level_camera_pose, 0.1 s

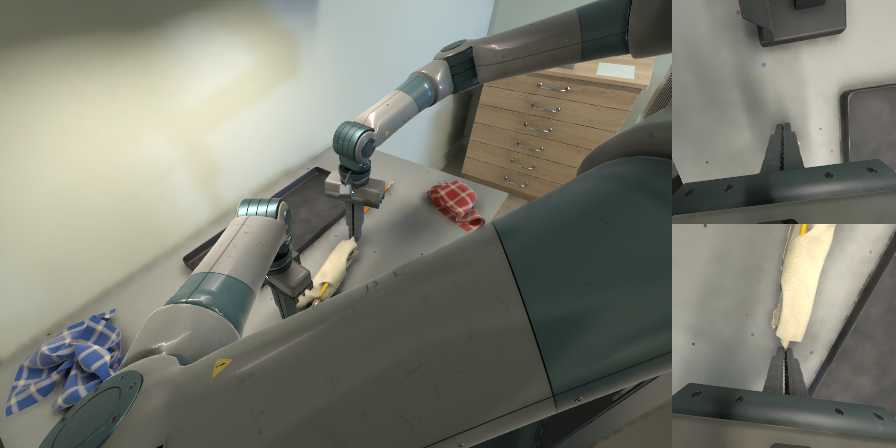R 21 577 593, 0 100 0, -92 0 40, 4. L -126 582 366, 0 100 0, -78 0 63, 2. Base. Camera 1378, -3 67 74, 100 5 0
R505644398500600500408500540004 L468646342500600500422500563002 B500500500

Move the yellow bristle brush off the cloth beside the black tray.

R506644400500600500408500540006 L468646342500600500422500563000
